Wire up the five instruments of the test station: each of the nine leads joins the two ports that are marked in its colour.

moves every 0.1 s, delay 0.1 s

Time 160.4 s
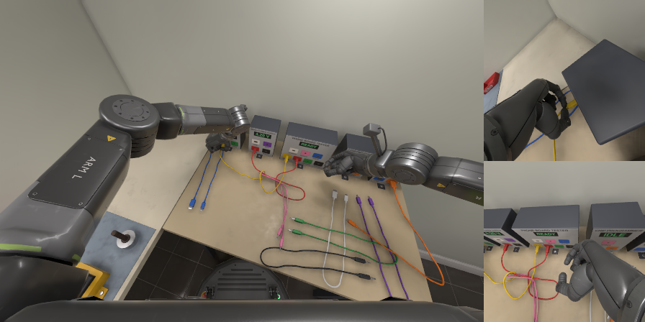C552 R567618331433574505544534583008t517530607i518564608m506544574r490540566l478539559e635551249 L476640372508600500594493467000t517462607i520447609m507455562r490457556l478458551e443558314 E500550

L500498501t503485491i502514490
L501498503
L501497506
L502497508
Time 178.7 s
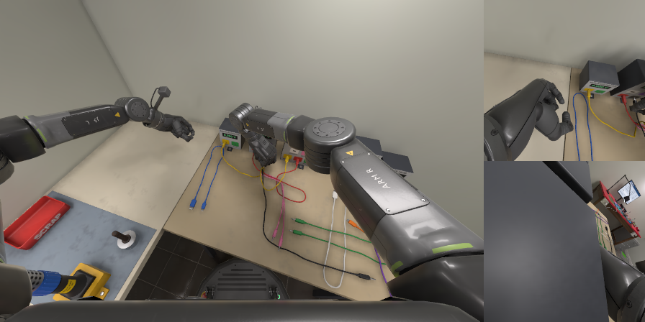C552 R522641356495600496587502450000t515538607i519551608m506545563r490543556l478542551e546569312 L453618369564574477506466406008t518470607i518436608m507456575r490460566l479461559e386554290 E500550

Rt504513492i503488491
Rt504514491i503487490
R503497502t504516490i503485489
R504495504501499499500
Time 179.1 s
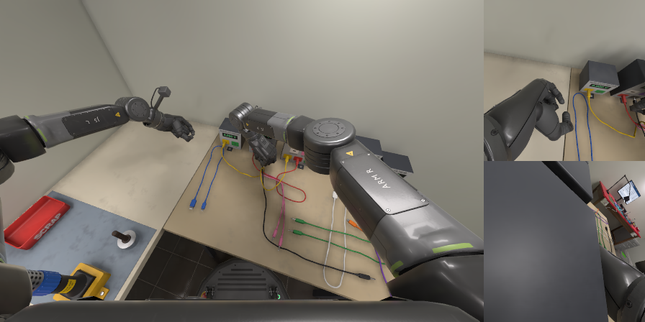C552 R522642356495600496587502450000t515538607i519551608m506545563r490543556l478542551e546569312 L453618369564574477506466406008t518470607i518436608m507456575r490460566l479461559e386554290 E500550

R505493506502498499500
R505494507503498499500e500501501
R504497507503499499500e499504499
R505498507503499499500
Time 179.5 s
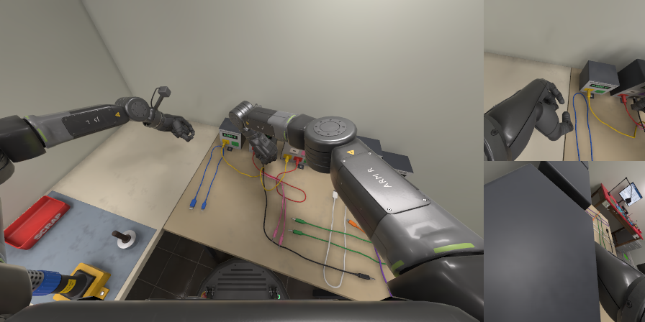C552 R523640358496600497588502452000t515538607i519551609m506545563r490543556l478542551e546568312 L453618369564574477506466406008t518470607i518436608m507456575r490460566l479461559e386554290 E500550

R505497509503498499500
R506497510504498498500
R507497511504498498500
R506498510503498499500
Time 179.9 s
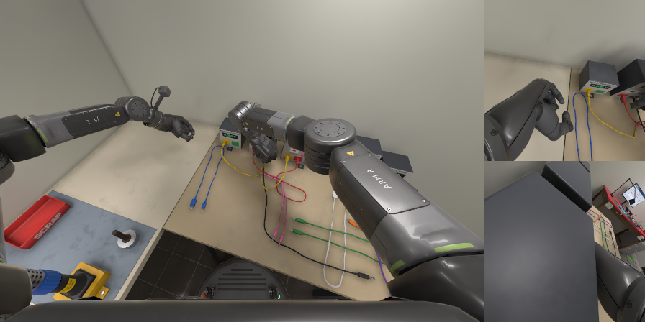C552 R523640360498600501589502455000t513539607i519552609m506545563r490543556l478542551e546569312 L453618369564574477506466406008t518470607i518436608m507456575r490460566l479461559e386554291 E500550

R507498511503499499500
R506498510
R506499509
R505499506
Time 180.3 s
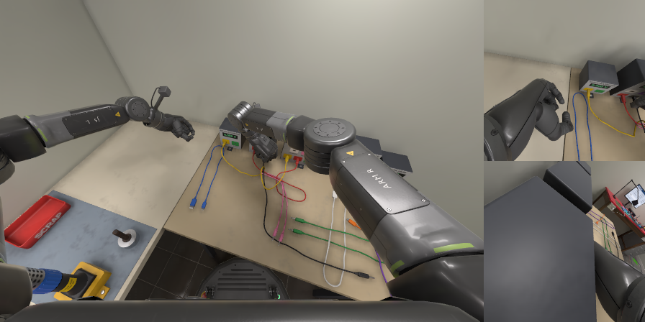C552 R524640361499600503590502457000t511539606i519552609m506545563r490543556l478542551e546569313 L453618369564574477506466406008t518470607i518436608m507456575r490460566l479461559e387554291 E500550

R503499502
R503499501501500500500
hold
hold
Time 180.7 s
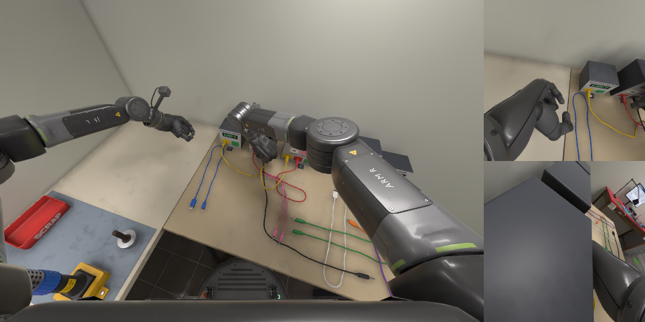C552 R523640360499600504590502457000t511539606i519552609m506545563r490543556l478542551e548568312 L453618369564574477506466406008t518470607i518436608m507456575r490460566l479461559e386554290 E500550

hold
R502499500t508513492i503487490m500500501r500500501
R502499498t507505496i501495494m500499505r500499502l500500502
R502499498t505497500i499506498m500501507r500499505l501497505
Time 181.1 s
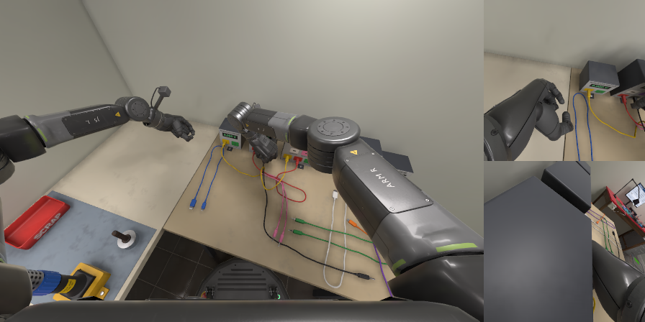C552 R523640360499600504590502457000t512539607i519552609m506544563r490543556l478542551e548568312 L453618369564574477506466406008t518470607i518436608m507456575r490460566l479461559e386554290 E500550

R502498498t505494501i499510499m500500506r500498505l501497507
R502493497t505494501i499510500r500499504
R501487493t503495500i499505501m500500502l501500504
R503479485t501498500m500500502r500500502
